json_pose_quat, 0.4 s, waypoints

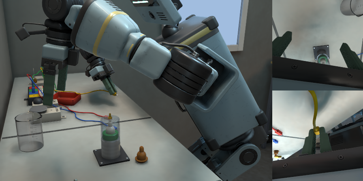R 377 -27 929, -49 30 -82, -46 -89 -5, 10. L 483 469 1076, 17 1 -99, 0 -100 -1, 110. Base. Camera 295 1112 1273, -2 -96 -29, -100 2 1
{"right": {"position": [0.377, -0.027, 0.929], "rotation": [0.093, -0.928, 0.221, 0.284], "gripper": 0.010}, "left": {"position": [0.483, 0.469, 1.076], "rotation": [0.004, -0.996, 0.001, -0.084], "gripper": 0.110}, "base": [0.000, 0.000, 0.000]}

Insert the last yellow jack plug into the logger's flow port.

{"right": {"position": [0.452, -0.035, 0.986], "rotation": [0.076, -0.976, 0.164, 0.118], "gripper": 0.000}, "left": {"position": [0.483, 0.469, 1.075]}}
